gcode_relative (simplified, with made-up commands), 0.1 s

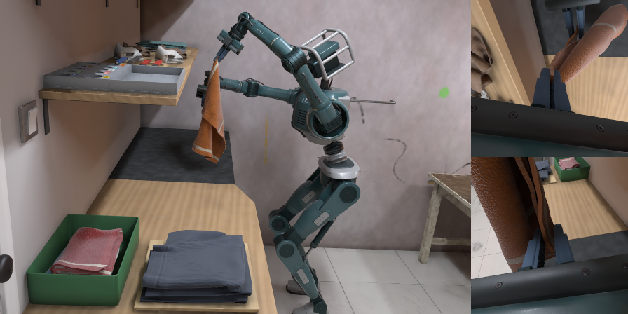R 582 70 1108, 12 92 -36, 99 -7 14, 14. L 540 86 1309, 56 0 -83, -75 42 -51, 3. Base. Camera 566 2082 1516, -6 -95 -31, -100 5 6

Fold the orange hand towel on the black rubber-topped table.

T2 G91 G1 X0.0 Y0.0 Z0.0 A0.0 B0.0 C0.0 S0.0
